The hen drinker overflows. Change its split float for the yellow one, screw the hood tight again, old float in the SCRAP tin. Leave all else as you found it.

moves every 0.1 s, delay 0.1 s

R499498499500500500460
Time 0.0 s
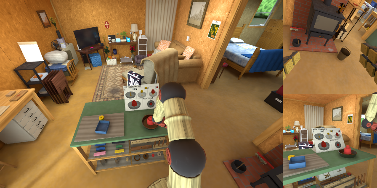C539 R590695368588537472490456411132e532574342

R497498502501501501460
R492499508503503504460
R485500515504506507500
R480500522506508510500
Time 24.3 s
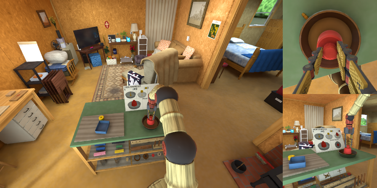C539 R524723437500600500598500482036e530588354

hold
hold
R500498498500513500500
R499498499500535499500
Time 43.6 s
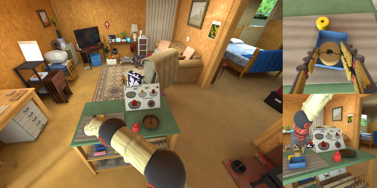C539 R405718410491573568599500513052e474597313

hold
hold
hold
hold
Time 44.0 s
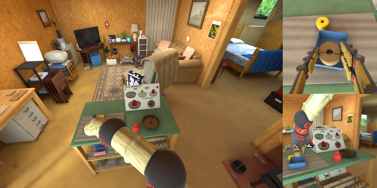C539 R404718410491573568599500513052e474597313

hold
R500502508500499500500
R498507517500498500500
R496519523500497500500
R496529522
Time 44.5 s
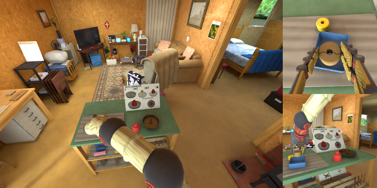C539 R404719412491573567599500514052e472600316

R498535513501498501500
R500532504
R502525498
R502517497
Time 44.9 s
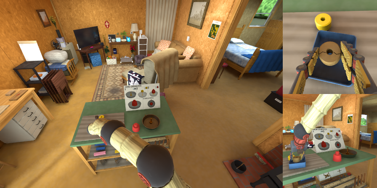C539 R402732419489573567599500517052e470612320

R502508498500500500500
hold
hold
R502501499500500500510
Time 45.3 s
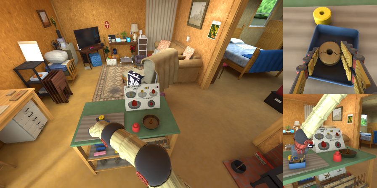C539 R402738420488573567599500517052e469616322

R502501499500500500508
hold
hold
hold
hold
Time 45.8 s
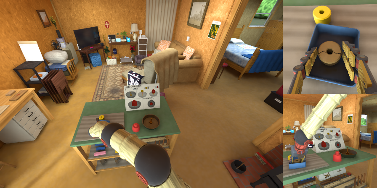C539 R402739419489573567599500517060e469616321

R502496499
R502487499
R502475500e501488499
R503460501e505479497
R509454503
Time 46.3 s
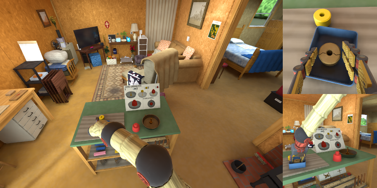C539 R403734419488573567599500517060e471613320

R524462510
R540479518
R549492523
R551496525
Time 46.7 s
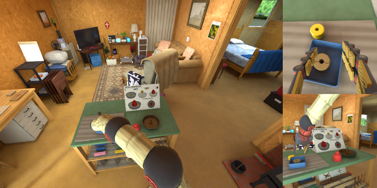C539 R409722422488573568599500517060e478603321

R551498523
R550497523
R551498522
R552499523
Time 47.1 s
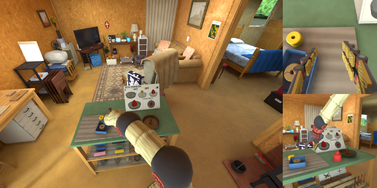C539 R429721432488573567599500517060e489600324

R551498523
R551498524
R551498523
R550498523501501500500
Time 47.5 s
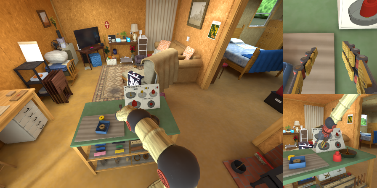C539 R453721444488573567599500517060e499600329

R550498523
R551499523
R551498523
R550498523
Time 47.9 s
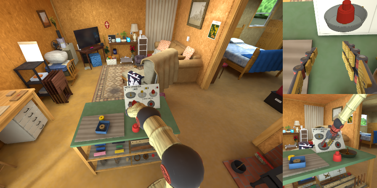C539 R473721454489573568599500517060e510601333

R550498523
R550498523
R550498522
R550498522
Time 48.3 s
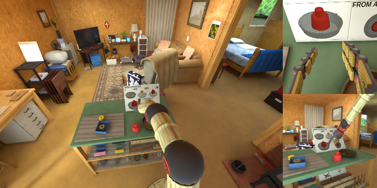C539 R492721463489573568599500517060e519601339

R550498522
R550498523
R549498523
R549498522
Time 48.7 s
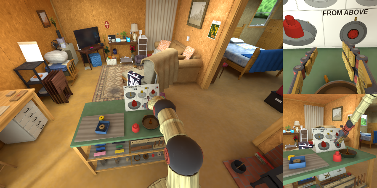C539 R515721474489573568599500517060e529602347

R549497522501501500500
R549497521
R549498521
R548498522
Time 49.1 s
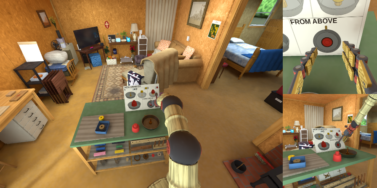C539 R536721484489573568599500516060e540603355

R548498523
R542498521
R514498512
R481499501
